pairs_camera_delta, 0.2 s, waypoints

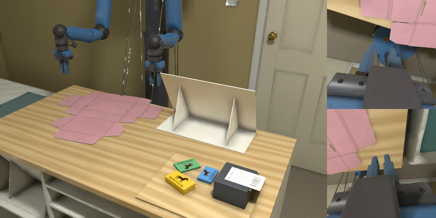R -550 -211 1786, -1 90 44, -92 -18 34, 14. L -44 -139 1711, 0 90 44, -92 -17 35, 32. Base. Camera 737, 0 -90 -44

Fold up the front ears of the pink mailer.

R: position x=+48 y=+25 z=+23 rotation rx=-0.3 ry=-2.1 rz=-1.4 grip=-14 | L: position x=-13 y=+25 z=+4 rotation rx=-0.4 ry=-2.4 rz=-0.8 grip=-32 | base forward=+0 left=+0 turn_left=+0.0
